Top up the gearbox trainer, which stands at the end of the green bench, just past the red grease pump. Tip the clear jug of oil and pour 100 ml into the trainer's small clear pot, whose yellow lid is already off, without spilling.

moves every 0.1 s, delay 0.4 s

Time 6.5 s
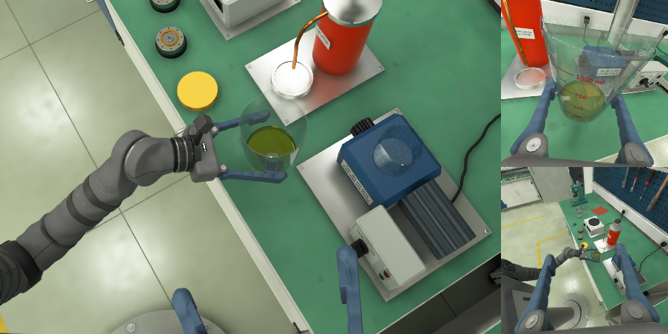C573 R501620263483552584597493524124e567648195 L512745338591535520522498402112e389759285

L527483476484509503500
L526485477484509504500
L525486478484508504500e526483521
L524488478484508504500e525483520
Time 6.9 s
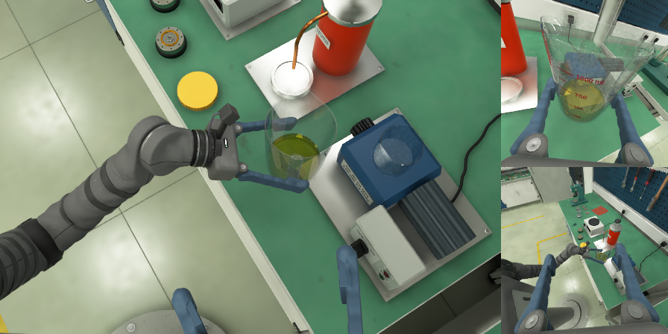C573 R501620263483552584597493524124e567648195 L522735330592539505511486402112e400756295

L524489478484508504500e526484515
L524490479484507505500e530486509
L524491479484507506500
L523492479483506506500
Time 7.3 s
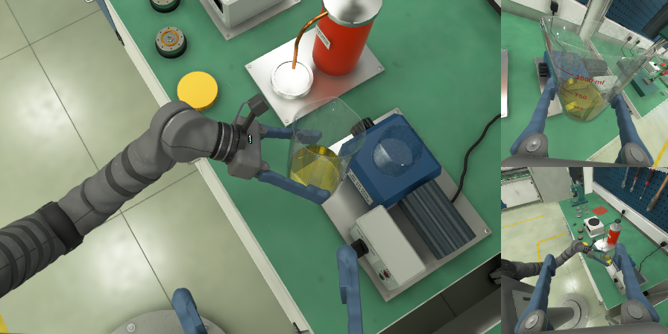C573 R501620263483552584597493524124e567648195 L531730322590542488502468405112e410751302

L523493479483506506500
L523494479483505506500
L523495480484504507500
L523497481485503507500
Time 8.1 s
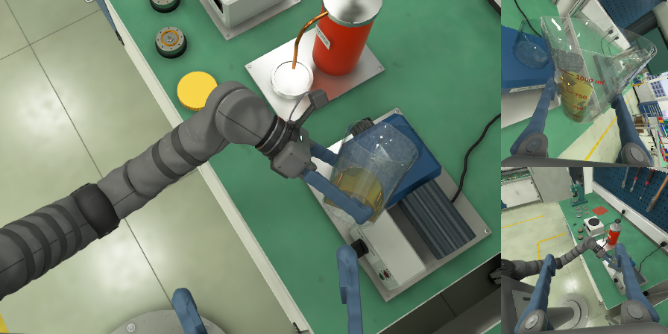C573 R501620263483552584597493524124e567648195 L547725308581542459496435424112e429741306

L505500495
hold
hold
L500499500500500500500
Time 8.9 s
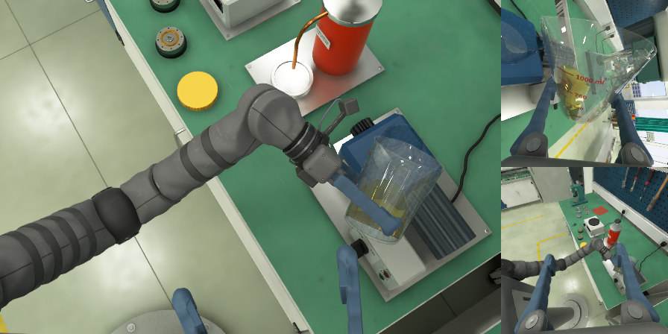C573 R501620263483552584597493524124e567648195 L555725302576540449500421438112e438738303

L500496500496500502500
L499494500494500503500
L498492500492500503500
L498491500491500504500
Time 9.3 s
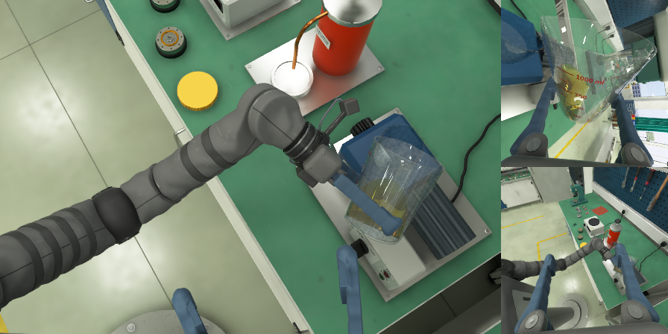C573 R501620263483552584597493524124e567648195 L555725301576540449500421439112e438738303

L498491501490500504500
L499491501490500505500
L499490501490500505500
L500490501490500505500
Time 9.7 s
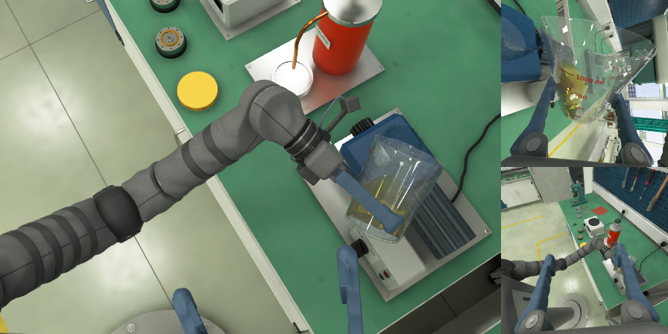C573 R501620263483552584597493524124e567648195 L555724302575539446503417444112e439737304

L500490502490500505500
L501490502490500504500
L501490503490500504500
L501491503491500504500
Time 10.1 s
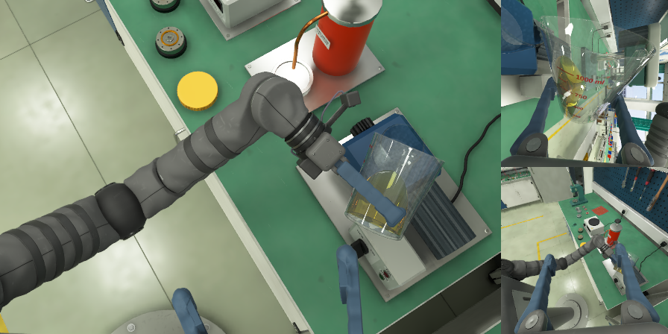C573 R501620263483552584597493524124e567648195 L554721302573536442507412454112e441735305

L501492503491500504500
L501492503492500504500
L501493502494500503500
L501494502495500502500
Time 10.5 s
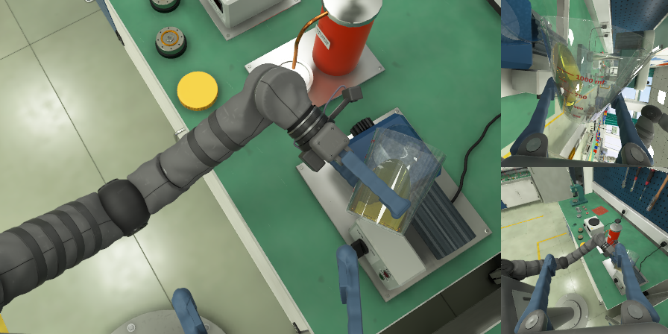C573 R501620263483552584597493524124e567648195 L555718302571533438512407464112e443732306

L501496502497500501500
L501497502497500501500
hold
hold
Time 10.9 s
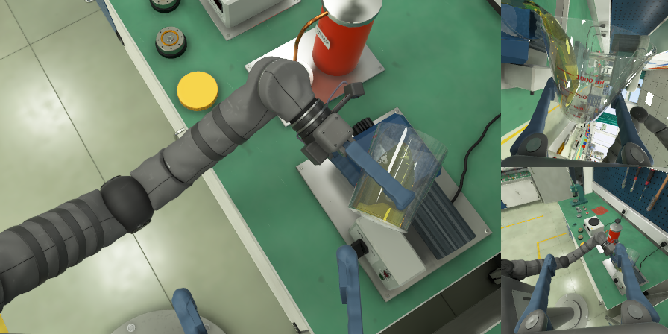C573 R501620263483552584597493524124e567648195 L555715303569530435516405473112e445730307

hold
hold
hold
hold
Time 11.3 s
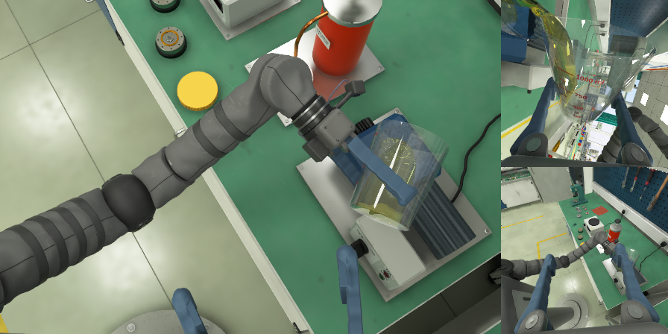C573 R501620263483552584597493524124e567648195 L555714304569529433518404477112e445729307

hold
hold
hold
hold
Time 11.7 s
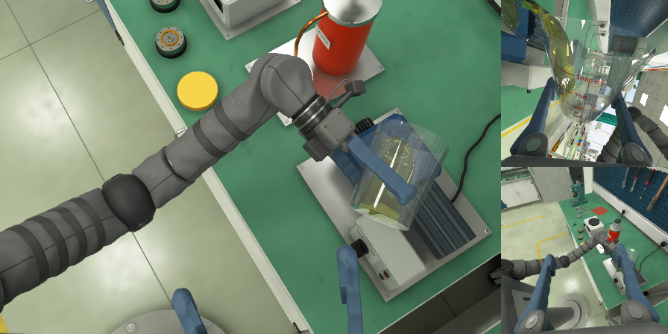C573 R501620263483552584597493524124e567648195 L555714304569529433518404477112e445729307

hold
hold
hold
hold
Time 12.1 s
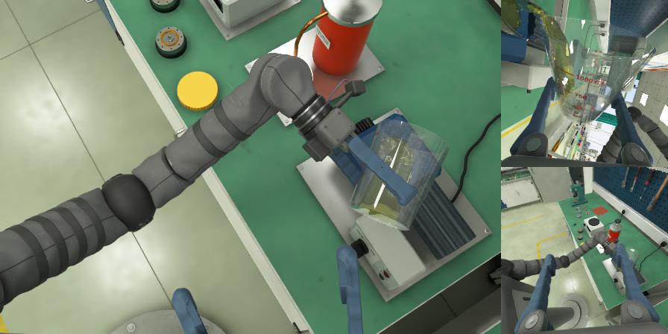C573 R501620263483552584597493524124e567648195 L555714304569529433518404477112e445729307

hold
hold
hold
L500502499502500499500e501502496
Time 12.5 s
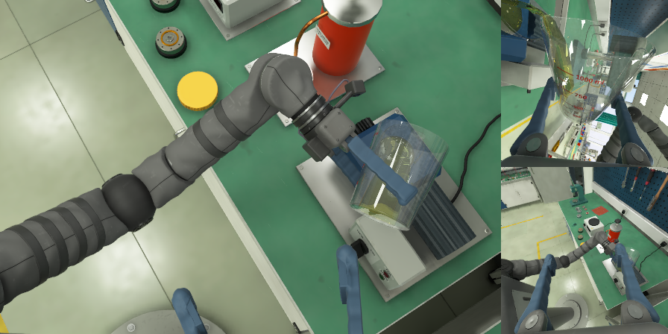C573 R501620263483552584597493524124e567648195 L555714304569529433518404477112e445729307

L499504498505500498500
L498508496510500496500
L497511495514500494500
L497515495516500493500
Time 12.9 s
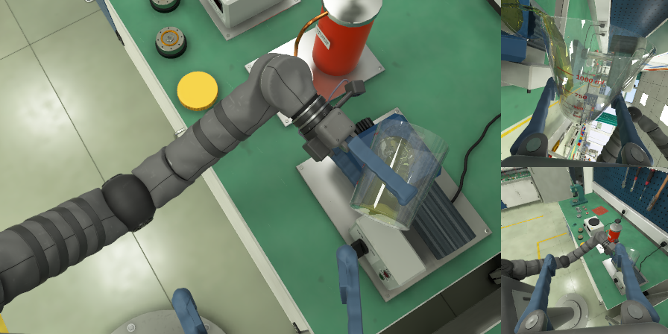C573 R501620263483552584597493524124e567648195 L555714304569529433518404477112e445729307

L497516495517500492500
L498514496516500492500
L499512497514500493500
L500509498511500495500
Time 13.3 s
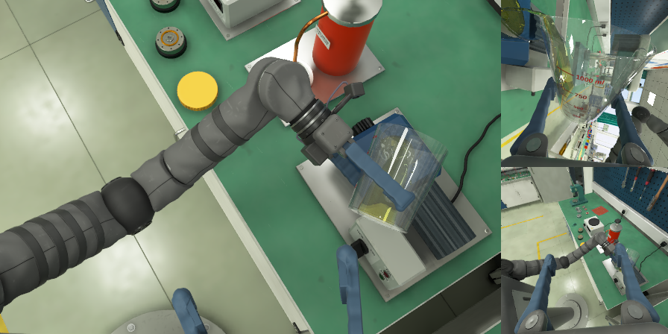C573 R501620263483552584597493524124e567648195 L555716303570532436514406469112e444731306

L500508499509500496500
L499506499507500497500
L499506500506500497500
L500505501506500497500
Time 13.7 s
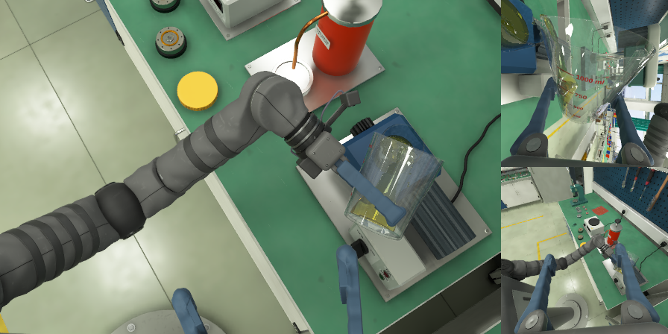C573 R501620263483552584597493524124e567648195 L554721302573537443507413452112e440735305

L500504501506500497500e498504496
L498503502506500497500
L496501503505500497500
L494500505505500498500
